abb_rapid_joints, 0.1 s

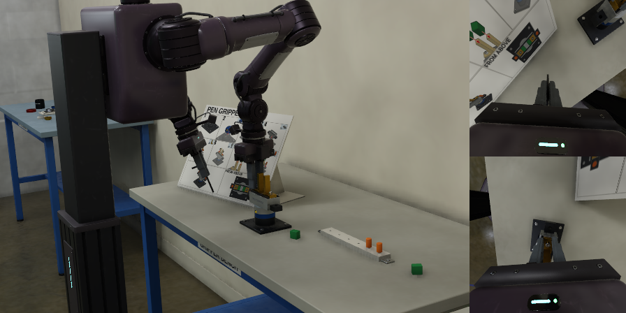R joints 98 2 -124 100 -56 2 -98, 375 19 113, 0 0 -100, 97 24 0, 16. L joints 79 85 -120 133 -36 -25 -100, 320 236 110, 25 -23 -94, -65 -76 1, 5. Torso joints 828. Base. Camera -551 -1636 621, 45 86 -22, 88 -47 -5
T_ROB_R: MoveAbsJ [97.5,2.2,-123.7,100.1,-56.0,1.8,-97.9], vmax, fine, tool0;
T_ROB_R: g_MoveTo 16.0;
T_ROB_L: MoveAbsJ [79.3,84.5,-120.1,133.1,-36.0,-25.3,-99.8], vmax, fine, tool0;
T_ROB_L: g_MoveTo 4.6;
Set_torso [828.1];
Set_base [0.0,0.0,0.0];

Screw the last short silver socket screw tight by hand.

T_ROB_R: MoveAbsJ [100.3,0.4,-126.6,101.0,-52.6,3.5,-116.6], vmax, fine, tool0;
T_ROB_R: g_MoveTo 0.0;
T_ROB_L: MoveAbsJ [79.3,84.5,-120.1,133.1,-36.1,-25.3,-99.7], vmax, fine, tool0;
T_ROB_L: g_MoveTo 0.3;
Set_base [-0.1,-0.1,0.0];
